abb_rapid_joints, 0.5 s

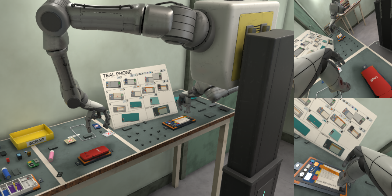R joints 10 49 -72 124 -19 -76 98, 411 -194 59, 8 7 -99, 98 -20 6, 8, tips 17 33 122, 18 68 124, 7 47 80, -11 44 71. L joints 83 63 -146 102 25 24 23, 477 310 97, 0 0 -100, 3 100 0, 63, tips 12 -11 134, 25 -91 135, 6 -90 135, -11 -43 72. Torso joints 899. Base. Camera -518 901 697, 69 -62 -37, -66 -75 2
T_ROB_R: MoveAbsJ [9.9,48.8,-71.8,124.2,-18.6,-76.5,97.7], vmax, fine, tool0;
T_ROB_R: g_MoveTo 7.9;
T_ROB_R: Set_thumb [16.8,33.2,122.1];
T_ROB_R: Set_index [18.0,67.9,124.0];
T_ROB_R: Set_middle [6.8,46.7,80.0];
T_ROB_R: Set_ring [-10.8,43.7,71.0];
T_ROB_L: MoveAbsJ [82.7,63.5,-146.0,102.1,25.0,23.8,22.6], vmax, fine, tool0;
T_ROB_L: g_MoveTo 63.3;
T_ROB_L: Set_thumb [12.1,-11.1,133.8];
T_ROB_L: Set_index [25.4,-90.9,135.5];
T_ROB_L: Set_middle [6.4,-90.4,135.1];
T_ROB_L: Set_ring [-10.6,-43.3,71.6];
Set_torso [898.6];
Set_base [0.0,0.0,0.0];

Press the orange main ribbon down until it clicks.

T_ROB_R: MoveAbsJ [10.3,45.7,-72.8,120.0,-19.8,-75.5,98.3], vmax, fine, tool0;
T_ROB_R: g_MoveTo 8.0;
T_ROB_R: Set_thumb [16.3,32.9,122.2];
T_ROB_R: Set_index [17.7,68.2,124.1];
T_ROB_R: Set_middle [6.7,46.7,80.1];
T_ROB_R: Set_ring [-10.8,43.7,71.1];
T_ROB_L: MoveAbsJ [82.6,63.4,-145.9,102.1,25.0,23.8,22.6], vmax, fine, tool0;
T_ROB_L: g_MoveTo 63.7;
T_ROB_L: Set_thumb [11.9,-10.9,133.8];
T_ROB_L: Set_index [25.5,-91.0,135.5];
T_ROB_L: Set_middle [6.4,-90.5,135.1];
T_ROB_L: Set_ring [-10.5,-43.3,72.0];
Set_base [0.1,0.0,0.0];
